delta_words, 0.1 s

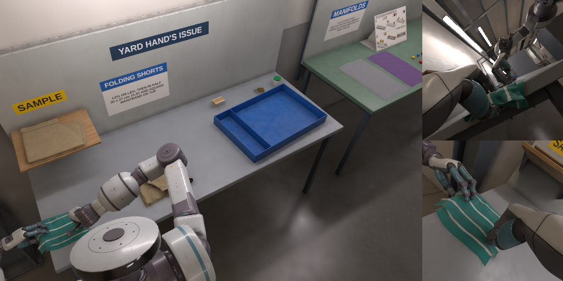R -621 1487 784, -4 100 0, -72 -3 70, 0, tips 20 55 153, 30 64 155, 5 57 153. L -801 1503 741, 69 58 44, -49 82 -31, 33, tips 22 -31 153, 30 -84 155, 6 -85 154. Base. Camera 2328, 2 73 68, 100 -2 0

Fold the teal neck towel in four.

R down 1t506533484i498475488m502492496 L left 2 up 2 near 1 close 8t500496500i500505500m500505500 B500500500
